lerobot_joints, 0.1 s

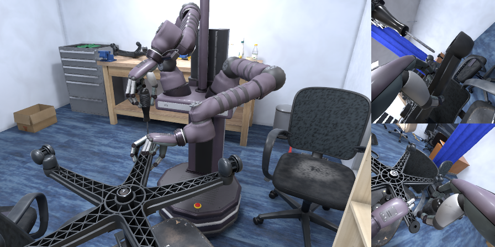R joints -68 56 -55 85 -11 51 73, 649 -15 1086, -1 0 -100, 76 -65 -1, 27, tips 24 19 139, 23 62 141, 6 60 140, -9 36 57, -23 36 52. L joints 38 72 60 89 -4 14 -101, 723 2 884, 45 -45 -77, -19 80 -58, 44, tips 15 -9 140, 24 -66 141, 6 -70 141, -9 -36 58, -23 -36 52. Torso joints 541. Camera 1365 404 1370, -86 -32 -41, -34 94 0
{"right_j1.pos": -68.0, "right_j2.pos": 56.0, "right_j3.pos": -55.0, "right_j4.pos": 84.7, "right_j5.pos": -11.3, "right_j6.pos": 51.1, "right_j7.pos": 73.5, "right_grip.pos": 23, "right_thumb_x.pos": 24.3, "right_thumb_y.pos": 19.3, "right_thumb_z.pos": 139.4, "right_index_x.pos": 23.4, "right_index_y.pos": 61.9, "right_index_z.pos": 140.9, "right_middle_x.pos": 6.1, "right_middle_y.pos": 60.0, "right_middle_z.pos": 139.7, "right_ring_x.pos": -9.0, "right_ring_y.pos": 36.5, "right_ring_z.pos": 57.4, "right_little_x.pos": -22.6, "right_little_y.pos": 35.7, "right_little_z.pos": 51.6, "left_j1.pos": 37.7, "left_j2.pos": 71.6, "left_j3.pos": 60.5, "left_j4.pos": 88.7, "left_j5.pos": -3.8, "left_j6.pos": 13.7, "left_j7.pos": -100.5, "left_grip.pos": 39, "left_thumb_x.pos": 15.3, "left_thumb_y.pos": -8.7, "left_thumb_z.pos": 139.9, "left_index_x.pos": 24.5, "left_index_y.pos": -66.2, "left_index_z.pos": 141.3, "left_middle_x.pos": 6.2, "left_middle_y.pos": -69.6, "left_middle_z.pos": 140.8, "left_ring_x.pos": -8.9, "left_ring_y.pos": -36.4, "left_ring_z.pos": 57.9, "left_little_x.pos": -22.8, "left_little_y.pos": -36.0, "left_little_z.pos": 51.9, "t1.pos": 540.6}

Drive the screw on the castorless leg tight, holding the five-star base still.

{"right_j1.pos": -63.0, "right_j2.pos": 40.1, "right_j3.pos": -44.3, "right_j4.pos": 96.6, "right_j5.pos": -17.4, "right_j6.pos": 29.2, "right_j7.pos": 41.6, "right_grip.pos": 10, "right_thumb_x.pos": 20.8, "right_thumb_y.pos": 45.3, "right_thumb_z.pos": 132.3, "right_index_x.pos": 20.8, "right_index_y.pos": 46.7, "right_index_z.pos": 135.9, "right_middle_x.pos": 6.0, "right_middle_y.pos": 50.5, "right_middle_z.pos": 135.1, "right_ring_x.pos": -8.9, "right_ring_y.pos": 36.5, "right_ring_z.pos": 57.5, "right_little_x.pos": -22.6, "right_little_y.pos": 35.7, "right_little_z.pos": 51.5, "left_j1.pos": 37.7, "left_j2.pos": 71.6, "left_j3.pos": 60.4, "left_j4.pos": 88.7, "left_j5.pos": -3.9, "left_j6.pos": 13.7, "left_j7.pos": -100.6, "left_grip.pos": 26, "left_thumb_x.pos": 14.3, "left_thumb_y.pos": -40.5, "left_thumb_z.pos": 132.9, "left_index_x.pos": 22.4, "left_index_y.pos": -50.8, "left_index_z.pos": 136.9, "left_middle_x.pos": 5.7, "left_middle_y.pos": -53.0, "left_middle_z.pos": 135.0, "left_ring_x.pos": -8.9, "left_ring_y.pos": -36.5, "left_ring_z.pos": 57.9, "left_little_x.pos": -22.8, "left_little_y.pos": -36.1, "left_little_z.pos": 51.9, "t1.pos": 540.6}
